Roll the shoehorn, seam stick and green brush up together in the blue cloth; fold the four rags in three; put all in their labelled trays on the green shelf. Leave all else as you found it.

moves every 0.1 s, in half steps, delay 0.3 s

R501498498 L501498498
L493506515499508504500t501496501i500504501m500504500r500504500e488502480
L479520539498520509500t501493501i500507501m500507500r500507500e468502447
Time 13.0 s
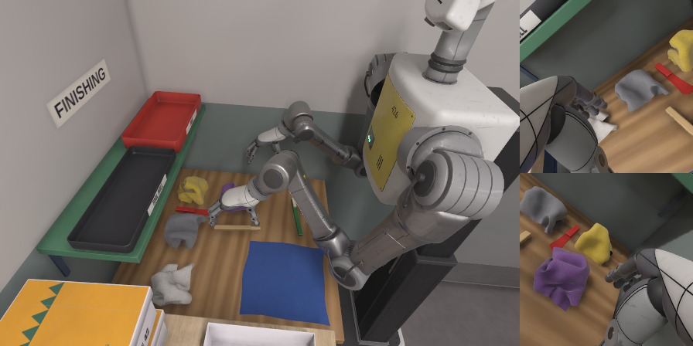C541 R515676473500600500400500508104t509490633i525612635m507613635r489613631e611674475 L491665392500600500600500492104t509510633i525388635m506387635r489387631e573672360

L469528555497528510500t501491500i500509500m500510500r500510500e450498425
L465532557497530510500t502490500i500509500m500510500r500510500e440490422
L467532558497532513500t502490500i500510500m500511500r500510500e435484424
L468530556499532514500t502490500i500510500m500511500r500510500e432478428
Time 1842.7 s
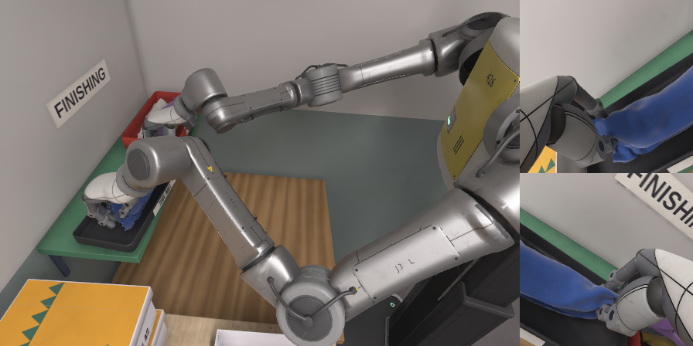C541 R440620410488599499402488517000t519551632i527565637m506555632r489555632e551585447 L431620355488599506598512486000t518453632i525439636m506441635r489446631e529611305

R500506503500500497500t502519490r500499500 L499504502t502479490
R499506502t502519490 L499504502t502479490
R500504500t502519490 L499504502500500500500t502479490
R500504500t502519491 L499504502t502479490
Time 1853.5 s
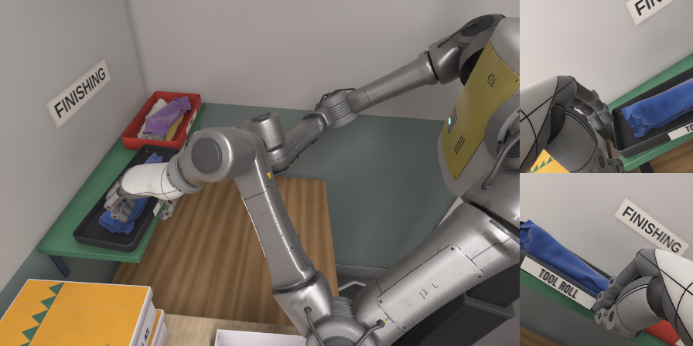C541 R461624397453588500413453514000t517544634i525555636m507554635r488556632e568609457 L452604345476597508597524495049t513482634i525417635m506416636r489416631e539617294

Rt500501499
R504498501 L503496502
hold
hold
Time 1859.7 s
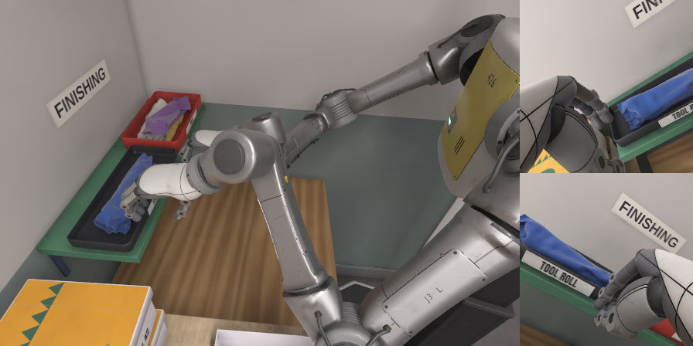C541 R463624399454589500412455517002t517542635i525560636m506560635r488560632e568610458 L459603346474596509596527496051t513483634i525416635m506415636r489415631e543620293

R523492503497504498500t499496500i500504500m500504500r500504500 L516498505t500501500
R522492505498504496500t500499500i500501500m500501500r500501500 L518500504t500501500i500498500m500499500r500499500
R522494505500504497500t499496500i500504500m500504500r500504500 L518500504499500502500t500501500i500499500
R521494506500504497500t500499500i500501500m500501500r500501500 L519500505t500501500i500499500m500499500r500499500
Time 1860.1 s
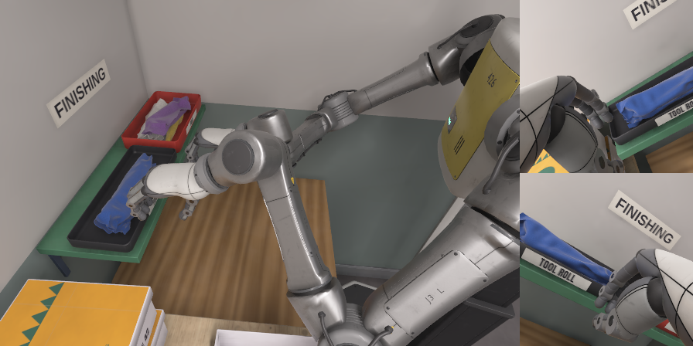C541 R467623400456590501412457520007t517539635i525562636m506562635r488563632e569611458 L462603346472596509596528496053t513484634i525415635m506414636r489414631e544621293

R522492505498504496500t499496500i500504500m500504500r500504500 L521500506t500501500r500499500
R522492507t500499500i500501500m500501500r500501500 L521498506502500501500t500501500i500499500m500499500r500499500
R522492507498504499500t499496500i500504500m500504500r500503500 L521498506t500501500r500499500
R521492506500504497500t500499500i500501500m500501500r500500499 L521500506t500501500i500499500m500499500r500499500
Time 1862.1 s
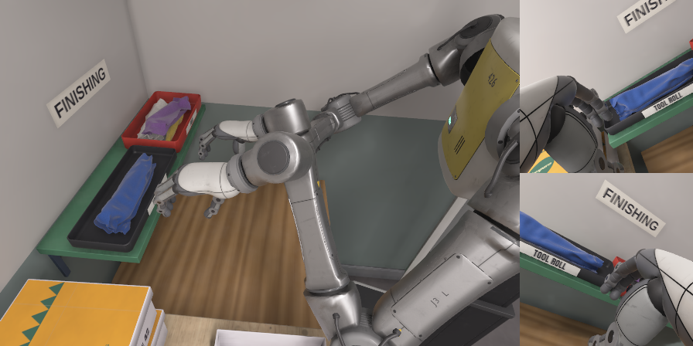C541 R479620403462593501411464528059t512513634i525588636m507588635r488590631e573614460 L472605349470595509595531496059t512487634i525412635m507412636r488411631e550626293

hold
hold
hold
hold
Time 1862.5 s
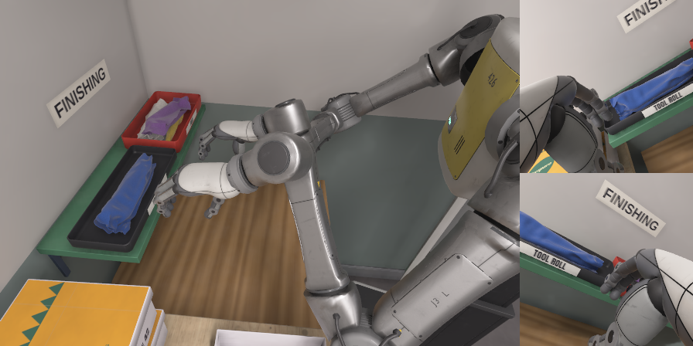C541 R479620403462593501411464528059t512513634i525588636m507588635r488590631e573614460 L472605349470595509595531496059t512487634i525412635m507412636r488411631e550626293

done
